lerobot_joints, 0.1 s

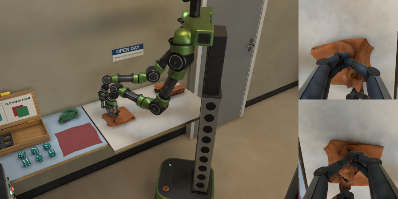R joints -15 34 57 22 -71 136, 652 -43 876, -14 -13 -98, -54 -82 19, 0, tips 0 -4 140, 12 7 144, -12 9 144. L joints -21 16 85 -18 -76 -134, 566 47 875, -14 -13 -98, 91 38 -18, 0, tips 0 -1 139, 12 -5 145, -12 -2 143. Torso joints 694. Base. Camera -17 1557 1981, 18 -84 -52, -98 -20 -1
{"right_j1.pos": -14.8, "right_j2.pos": 33.5, "right_j3.pos": 57.2, "right_j4.pos": 21.9, "right_j5.pos": -70.8, "right_j6.pos": 135.7, "right_grip.pos": 0, "right_thumb_x.pos": 0.0, "right_thumb_y.pos": -4.0, "right_thumb_z.pos": 140.4, "right_index_x.pos": 11.5, "right_index_y.pos": 7.3, "right_index_z.pos": 144.0, "right_middle_x.pos": -11.5, "right_middle_y.pos": 8.9, "right_middle_z.pos": 144.3, "left_j1.pos": -21.0, "left_j2.pos": 15.7, "left_j3.pos": 84.6, "left_j4.pos": -18.4, "left_j5.pos": -76.5, "left_j6.pos": -134.3, "left_grip.pos": 0, "left_thumb_x.pos": 0.0, "left_thumb_y.pos": -1.2, "left_thumb_z.pos": 139.4, "left_index_x.pos": 11.5, "left_index_y.pos": -4.9, "left_index_z.pos": 144.6, "left_middle_x.pos": -11.5, "left_middle_y.pos": -1.6, "left_middle_z.pos": 143.0, "t1.pos": 693.7, "forward.pos": 0.0, "left.pos": 0.0, "turn_left.pos": 0.0}

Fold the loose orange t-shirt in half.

{"right_j1.pos": -15.7, "right_j2.pos": 37.3, "right_j3.pos": 48.1, "right_j4.pos": 20.2, "right_j5.pos": -68.1, "right_j6.pos": 135.6, "right_grip.pos": 0, "right_thumb_x.pos": 0.0, "right_thumb_y.pos": 14.9, "right_thumb_z.pos": 129.0, "right_index_x.pos": 11.5, "right_index_y.pos": -10.4, "right_index_z.pos": 134.9, "right_middle_x.pos": -11.5, "right_middle_y.pos": -9.8, "right_middle_z.pos": 134.9, "left_j1.pos": -19.0, "left_j2.pos": 16.6, "left_j3.pos": 80.8, "left_j4.pos": -14.4, "left_j5.pos": -74.5, "left_j6.pos": -135.3, "left_grip.pos": 0, "left_thumb_x.pos": 0.0, "left_thumb_y.pos": -17.8, "left_thumb_z.pos": 128.7, "left_index_x.pos": 11.5, "left_index_y.pos": 13.1, "left_index_z.pos": 134.9, "left_middle_x.pos": -11.5, "left_middle_y.pos": 14.2, "left_middle_z.pos": 134.1, "t1.pos": 693.7, "forward.pos": 0.0, "left.pos": 0.1, "turn_left.pos": 0.0}
